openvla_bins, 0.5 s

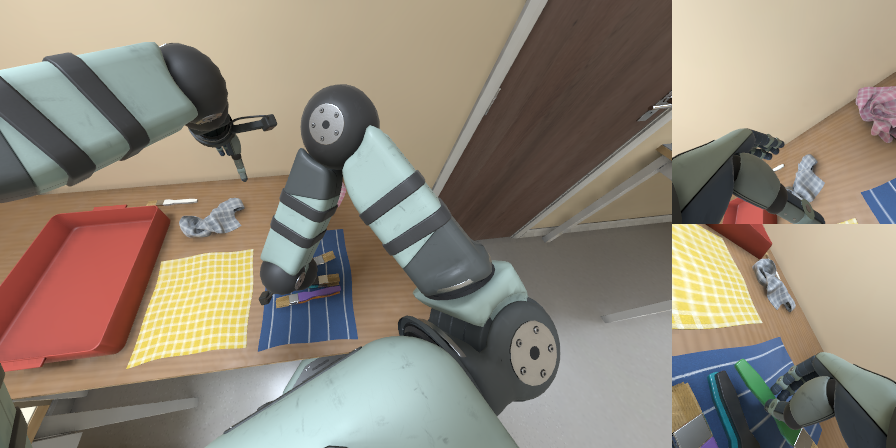R -115 119 615, 5 55 83, -45 -73 51, 5, tips 13 28 104, 18 46 105, 4 45 104, -10 44 102. L -214 -133 488, 0 57 82, 47 72 -50, 81, tips 13 10 103, 18 -89 104, 3 -89 105, -11 -90 102. Base. Head -28 55. Camera 642, 0 -57 -82

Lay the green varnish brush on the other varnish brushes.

133 144 122 127 154 168 0 128 128 128 128 128 128 128 128 128 128 128 128 128 128 128 128 128 128 255 128 128 128 128 128 128 128 128 128 128 128 128 128 128 128 128 128
